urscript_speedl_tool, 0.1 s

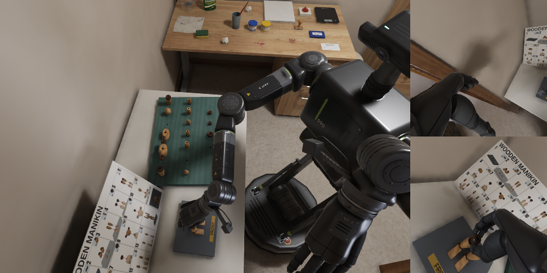R -58 936 231, -4 100 -2, -94 -4 -33, 18, tips 15 29 124, 24 61 125, 7 62 125, -10 43 56, -22 42 51. L 194 523 94, 0 100 0, 58 0 81, 96, tips 15 12 123, 21 -106 124, 4 -106 125, -13 -107 122, -28 -104 102. Base. Camera 1050, -1 83 55, 100 1 0

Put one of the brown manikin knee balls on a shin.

speedl(in_tool([-0.002, -0.002, 0.005, 0.00, 0.00, 0.00]), a=5) # right
rq_move(249) # right
set_thumb([0.000, 0.000, 0.000]) # right
set_index([0.000, 0.000, 0.000]) # right
set_middle([0.000, 0.000, 0.000]) # right
set_ring([0.000, 0.000, 0.000]) # right
set_little([0.000, 0.000, 0.000]) # right
speedl(in_tool([0.000, 0.000, 0.000, 0.00, 0.00, 0.00]), a=5) # left
rq_move(0) # left
set_thumb([0.000, 0.000, 0.000]) # left
set_index([0.000, 0.000, 0.000]) # left
set_middle([0.000, 0.000, 0.000]) # left
set_ring([0.000, 0.000, 0.000]) # left
set_little([0.000, 0.000, 0.000]) # left
set_base([0.000, 0.000, 0.00])
